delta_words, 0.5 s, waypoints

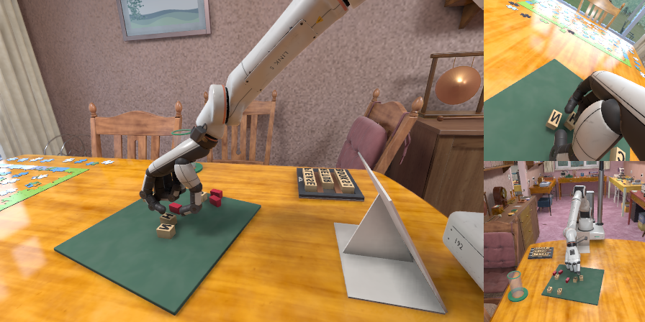R -180 316 494, -2 98 -17, -97 2 24, 21, tips 24 36 155, 24 96 157, 9 62 105, -14 57 94, -31 56 84. Base. Camera 376, -1 35 94, 100 4 0

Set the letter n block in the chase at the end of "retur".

R left 21 down 33 near 10 cw 1 tipleft 1 open 1t500500500i500500500m500500500r500500500l500500500 B500500500
